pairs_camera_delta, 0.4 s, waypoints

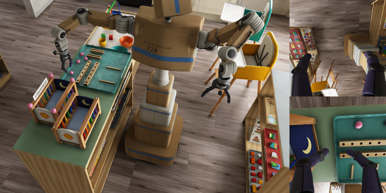R -560 -208 1823, -3 65 76, 32 -71 62, 42, tips 0 -30 146, 0 29 147. L 404 9 1412, -4 65 76, -96 -23 15, 126, tips 0 75 146, 0 -74 147. Base. Camera 1439, 4 -65 -76

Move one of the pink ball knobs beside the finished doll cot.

R: position x=-27 y=-20 z=+96 rotation rx=+0.4 ry=-7.7 rz=-8.0 grip=+1 index index_x=+0 index_y=+1 index_z=+1 | L: position x=+0 y=+0 z=+0 rotation rx=+0.1 ry=+0.0 rz=+0.0 | base forward=+0 left=+0 turn_left=+0.0
